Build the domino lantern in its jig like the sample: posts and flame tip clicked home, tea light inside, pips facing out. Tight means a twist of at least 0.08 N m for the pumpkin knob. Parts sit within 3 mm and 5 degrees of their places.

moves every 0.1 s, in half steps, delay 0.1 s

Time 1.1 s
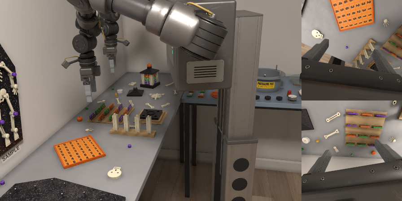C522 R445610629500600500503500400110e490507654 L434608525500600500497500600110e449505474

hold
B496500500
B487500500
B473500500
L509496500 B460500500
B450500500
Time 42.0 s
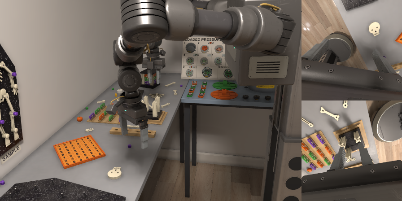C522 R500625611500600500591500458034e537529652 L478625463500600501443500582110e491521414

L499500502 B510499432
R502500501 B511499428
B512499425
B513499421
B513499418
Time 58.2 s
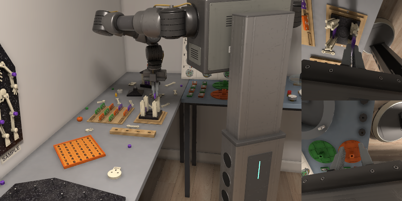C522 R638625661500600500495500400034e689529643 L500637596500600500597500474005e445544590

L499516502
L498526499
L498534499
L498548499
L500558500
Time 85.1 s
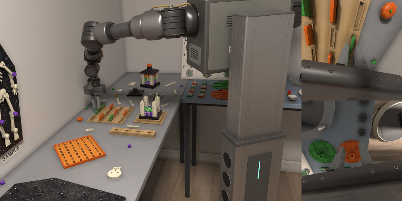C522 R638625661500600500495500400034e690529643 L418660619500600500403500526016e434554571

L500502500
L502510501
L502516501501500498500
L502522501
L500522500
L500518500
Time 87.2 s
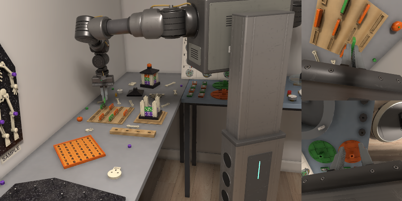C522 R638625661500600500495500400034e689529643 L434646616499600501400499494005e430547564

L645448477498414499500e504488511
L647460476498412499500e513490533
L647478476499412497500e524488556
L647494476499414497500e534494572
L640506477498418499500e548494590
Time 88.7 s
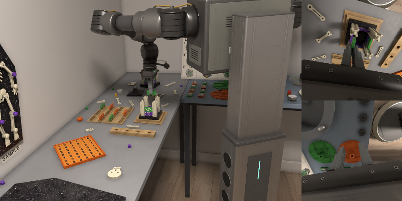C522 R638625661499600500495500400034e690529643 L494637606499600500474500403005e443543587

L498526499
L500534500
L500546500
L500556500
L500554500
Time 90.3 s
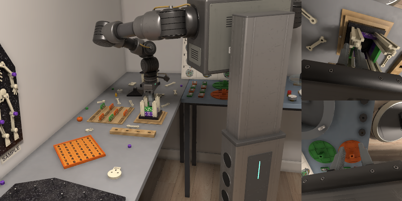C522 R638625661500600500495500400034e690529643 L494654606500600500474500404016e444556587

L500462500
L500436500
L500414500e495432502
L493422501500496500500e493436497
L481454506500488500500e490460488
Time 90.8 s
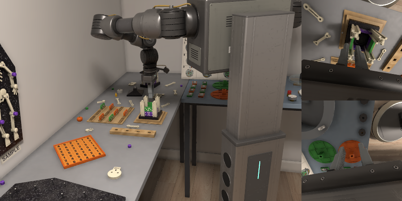C522 R638625661500600500495500400034e690529643 L494641607500600500474500403016e443548587

L459486516498474499500e478488472
L428500530498456499500
L404512538500442500500
L391522543500432500500
L389532546500430500500
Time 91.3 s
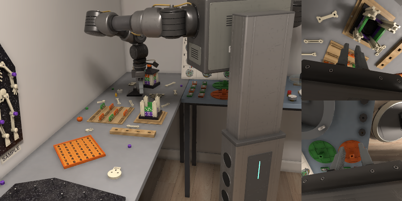C522 R638625661499600500495500400034e690529643 L478639613500600500507500400016e437543579

L386540547499428502500
L386544547499428502500
L383546548501426503500
L383548548502426501500e509526509
L384548546502426501500
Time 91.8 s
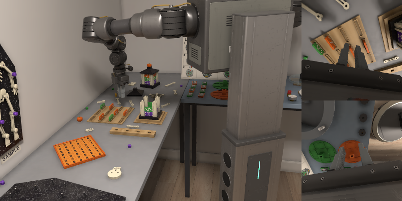C522 R638625661499600500495500400034e690529643 L450649624501600499564499423016e435548574

L389546546501430503500
L397542543501434503500
L415534539501446503500
L440524527502462501500
L468514516502478501500
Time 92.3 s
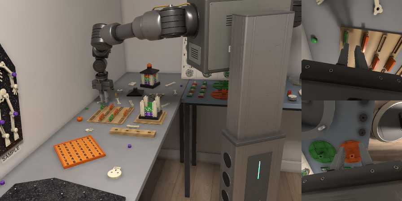C522 R638625661500600500495500400034e690529643 L425658635501600500594499467016e442558583

hold
L499502502499498502500
hold
hold
L500508500
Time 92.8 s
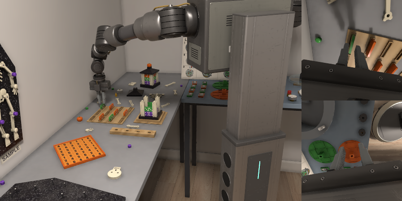C522 R638625661500600500495500400034e689529643 L423660636500600500596500474016e446561587

L500518500
L500522500
L502522501
L502516501
L500512500500500500484
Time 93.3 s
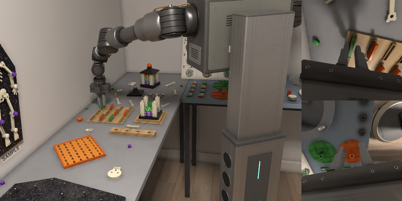C522 R638625661500600500495500400034e689529643 L423664636500600500596500473016e448564588

L498506499
L500502500
hold
hold
hold
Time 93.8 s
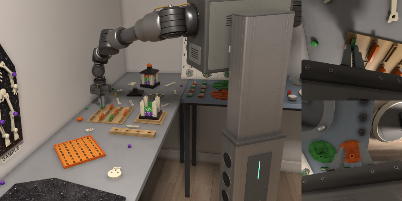C522 R638625661500600500495500400034e690529643 L423665636500600500596500473005e449565589

L500496500
L500482500
L500462500
L503426499500502500500
L507396495500510500500
L520386487500528500500e450412456
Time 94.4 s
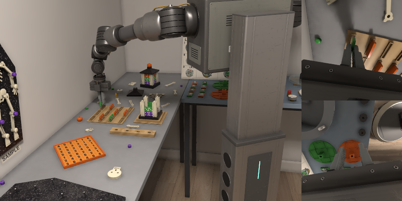C522 R638625661500600500495500400034e689529643 L423658636500600500596500473005e445560586

L535398479501548498500
L552430470499574497500
L562464463498592499500
L568488460498602499500
L568498460500602500500
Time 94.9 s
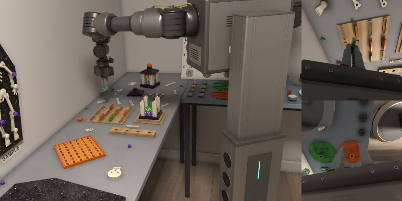C522 R638625661499600500495500400034e690529643 L432637631500600500573500432005e435543575

L570500461500602500500e487482480
L573500460500604500500e491478487
L571498459498604499500
L570500461498604499500
L570500461498602499500
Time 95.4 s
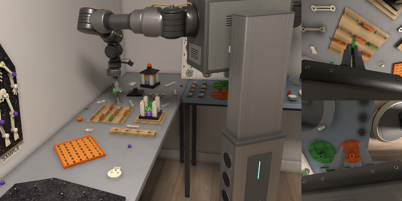C522 R638625661500600500495500400034e689529643 L450637621499600500492500400005e432538570

L571500459500604500500
L571500459500604500500
L571500459498604499500e506492514
L571500459498604499500e510490520
L570500461499602497500e515496525
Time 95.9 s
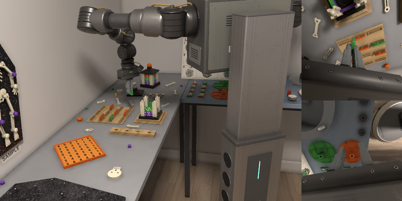C522 R638625661500600500495500400034e689529643 L467637610499600500418500443005e433537571

L567500463501598498500e515502525
L560500467500588500500e514500527
L546500473500568500500
L528500483498544499500
L513500491498520499500
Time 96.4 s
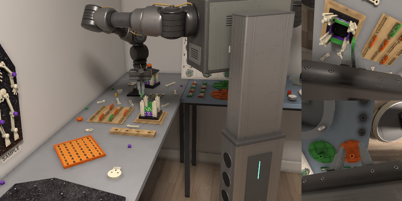C522 R638625661499600500495500400034e690529643 L482637602500600500402500518005e436537577

hold
L500500500
hold
hold
L500508500
L500516500
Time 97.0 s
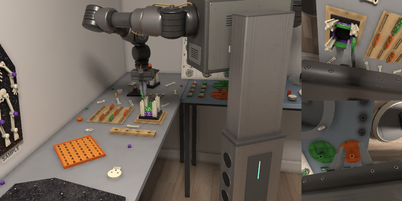C522 R638625661500600500495500400034e689529643 L484637601500600500404500526005e437537578

L500526500502500501500
L500534500
L501548498
L500556500
L500554500
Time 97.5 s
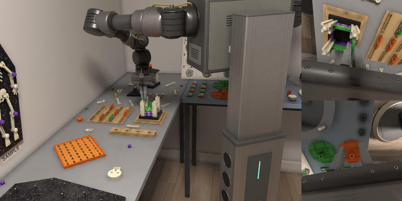C522 R638625661499600500495500400034e689529643 L484643601500600500404500526005e437542579

L499542502
L500528500
L500518500
L500510500
Le502494505
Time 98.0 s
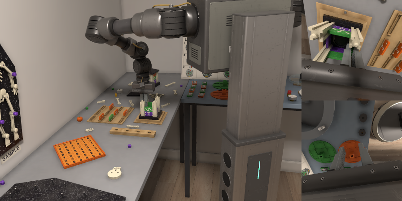C522 R638625661499600500495500400034e690529643 L484654601500600500404500526005e438550580

hold
hold
hold
L500500500500500500511
hold
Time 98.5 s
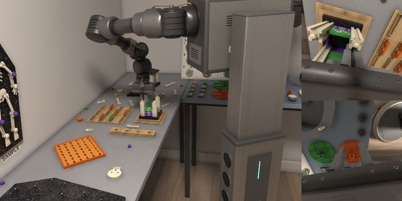C522 R638625661499600500495500400034e690529643 L484654601500600500404500526005e439549581

hold
L500500500
L500486500
L500462500
L500434500
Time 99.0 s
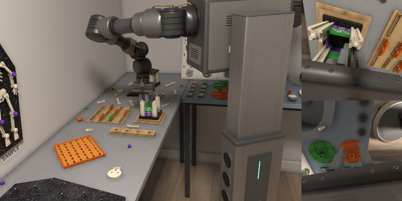C522 R638625661500600500495500400034e690529643 L484653601500600500404500526016e439548581

L501414498
L492422498
L478452496
L449488491
L415510488
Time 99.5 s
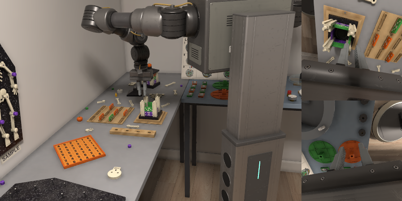C522 R638625661499600500495500400034e689529643 L482637600500600500404499526016e436538577

L388532484
L372558480
L368578478
L374590481500500500500
L394580484
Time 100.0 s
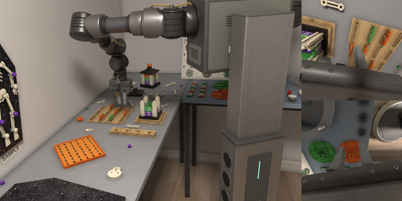C522 R638625661499600500495500400034e690529643 L453649596500600500404500526016e427543557

L427558491
L460532496
L483514498
hold
hold
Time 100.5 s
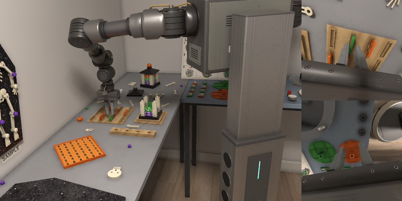C522 R638625661500600500495500400034e690529643 L440660595500600500404500526016e426548552

hold
L502508501
L504518502
L504522502
L501522503e503516504
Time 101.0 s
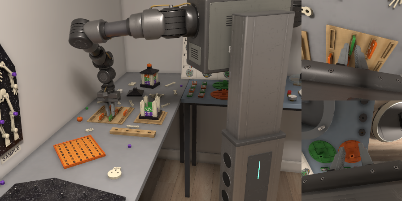C522 R638625661500600500495500400034e690529643 L440662595500600500404500526016e426549552

L500518500e502522496
L500512500500500500484
hold
hold
hold
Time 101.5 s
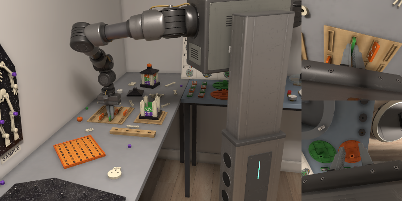C522 R638625661500600500495500400034e690529643 L440665595500600500404500526006e427553553

L500498500
L500490500
L500478500
L500456500
L503436499
L515420501
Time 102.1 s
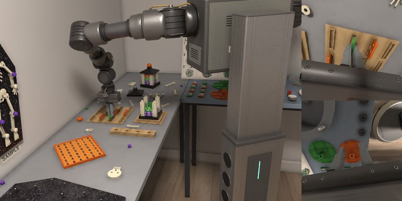C522 R638625661500600500495500400034e690529643 L440661595500600500404500526005e426551551

L536412500
L571412501
L600416504
L624434505e514472562
L639452507
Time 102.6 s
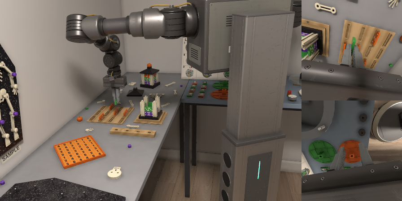C522 R638625661500600500495500400034e689529643 L452640595500600501403500526005e425543549

L642480504
L642500504
L634512503
L621514503e571518619
L592512502e566510594
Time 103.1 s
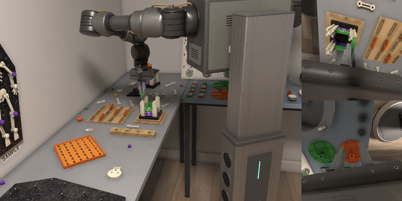C522 R638625661500600500495500400034e689529643 L486635596499600500404499526005e435542576

L560506500e548504561
L529502501e521506526
hold
hold
hold
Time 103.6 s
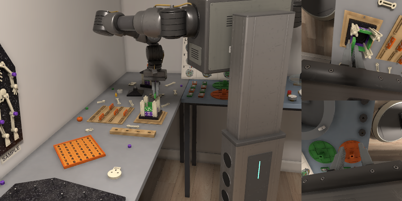C522 R638625661499600500495500400034e690529643 L500637597500600500403500526005e445544590

hold
L501506503
L499516502
L497526501
L498534499
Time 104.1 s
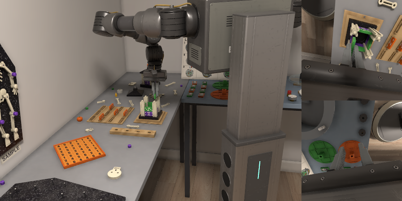C522 R638625661499600500495500400034e690529643 L500638597500600500404500526005e445545589

L500548500
L500558500
L500554500
L500542500
L500530500
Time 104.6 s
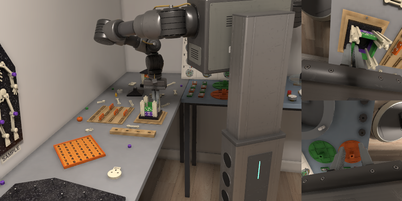C522 R638625661499600500495500400034e690529643 L500650597500600500403500526005e445555589

L500520500
hold
hold
hold
L498502499500500500511
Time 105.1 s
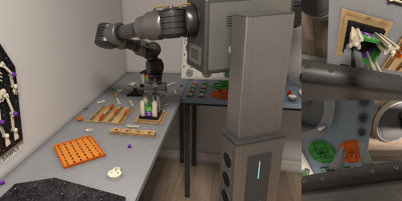C522 R638625661499600500495500400034e690529643 L500654597500600500404500526005e446558588

hold
hold
hold
L500494500
L502474501
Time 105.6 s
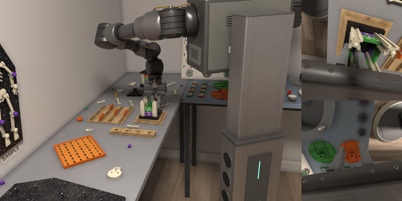C522 R638625661500600500495500400034e690529643 L499654597500600500404500526016e446558588

L502448501e497454510
L500422500
L497414501
L485438504
L467470508
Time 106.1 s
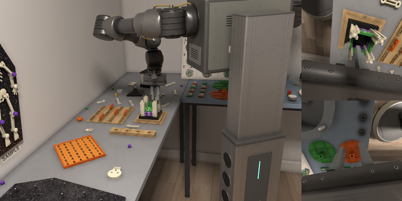C522 R638625661500600500495500400034e690529643 L499641597500600500404500526016e445547589

L437494516
L408502524
L383508530
L373518532e455498418
L371542533e466508432
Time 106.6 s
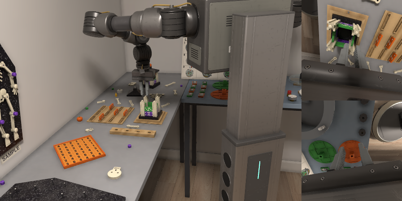C522 R638625661499600500495500400034e690529643 L482638602500600500404500526016e435543575

L370568535e479522452
L377586534e491536473
L389588528e500538491
L416572522502500501500
L447546514
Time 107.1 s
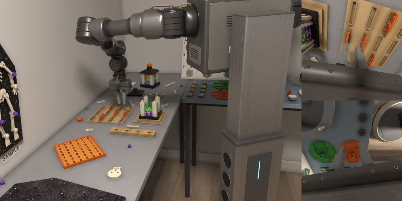C522 R638625661499600500495500400034e690529643 L454652609501600499404501526016e430549565

L477522507
L495508502
hold
hold
hold
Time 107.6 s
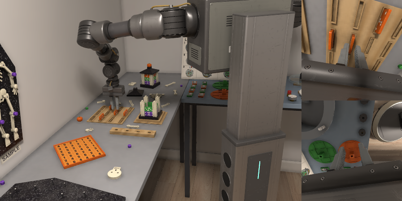C522 R638625661499600500495500400034e690529643 L444660612500600500404500526016e431552566

L502508501
L503516499
L503522499
L500520500
L500516500
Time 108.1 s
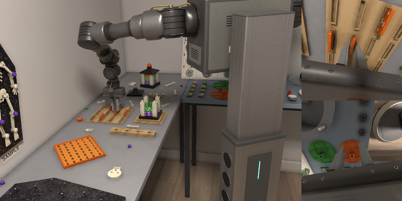C522 R638625661500600500495500400034e690529643 L445663612500600500404500526016e431554566

L500512500500500500484
hold
hold
hold
hold
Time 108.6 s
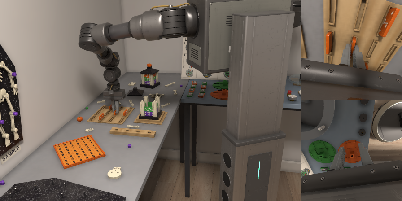C522 R638625661500600500495500400034e690529643 L445665612500600500404500526006e432555567

hold
L500498500
L500492500
L500482500
L500462500
L503446499500502500500
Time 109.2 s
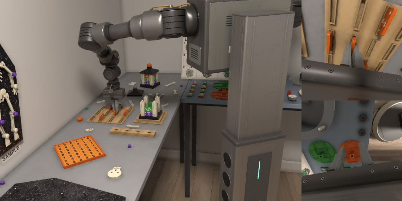C522 R638625661500600500495500400034e690529643 L445663612500600500404500526005e432554567

L512434493500512500500
L528428487500526500500
L552424476500552500500
L576426466500576500500e495456493
L594432457497594501500e499454506
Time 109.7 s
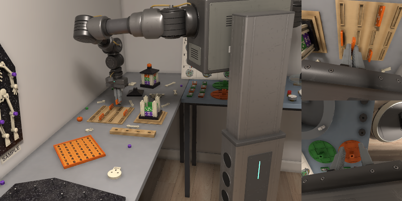C522 R638625661500600500495500400034e690529643 L452646609500600501413499549005e429546562

L602440454497602501500
L610454451498608499500
L609472450498608499500
L600494453498602499500
L592510458498592499500
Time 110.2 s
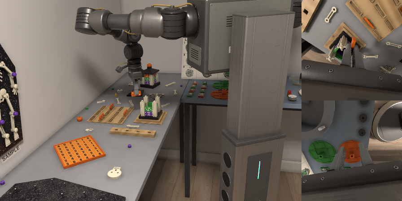C522 R638625661500600500495500400034e690529643 L477634597499600501483499598005e431538567

L570516470498568499500e529516559
L547514481498544499500e524512543
L522508491500522500500e510506520
Re501504498 L507504495e505504504
Le499500502
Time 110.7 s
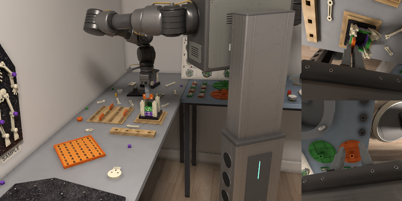C522 R638625661499600500495500400034e689528644 L490637591500600500527500596005e437541579

hold
hold
L501508498498498499500
L501516498
L501526498
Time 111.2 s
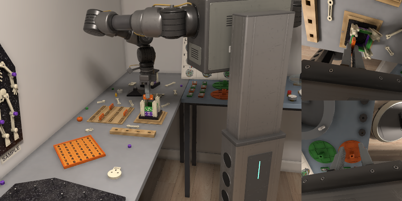C522 R638625661499600500495500400034e690529643 L490638591500600500526500597005e437542579

L500532500
L500536500
L500534500
L500528500
L500520500
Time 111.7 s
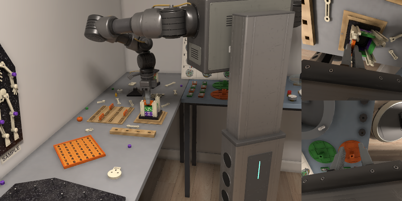C522 R638625661499600500495500400034e690529643 L490646591500600500526500597005e437548579

L500510500
hold
hold
L500500500500500500511
hold
hold
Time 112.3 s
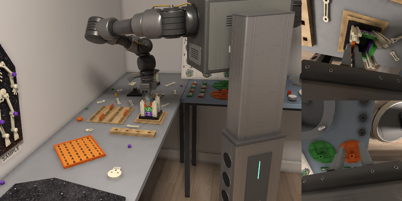C522 R638625661500600500495500400034e690529643 L490648591500600500526500597005e438550579

hold
L500496500
L501482498
L500466500
L500452500
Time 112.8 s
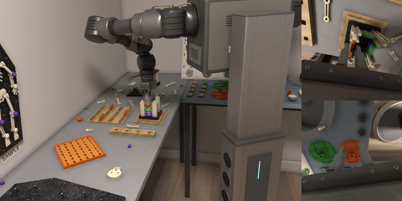C522 R638625661500600500495500400034e690529643 L490646591500600500526500597016e437549579

L497446501500498500500
L484460501500488500500
L463482502500474500500e478478463
L426502506500448500500e467488431
L392514512500424500500e459494407
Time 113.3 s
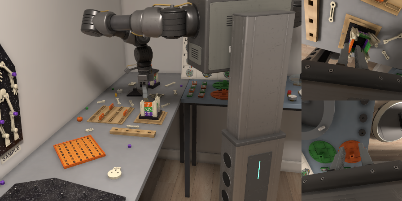C522 R638625661499600500495500400034e690529643 L485637592500600500514500599016e435542575

L366532515500406500500
L355548514500398500500
L351562514502394501500
L349570518501392503500
L361568517501400503500
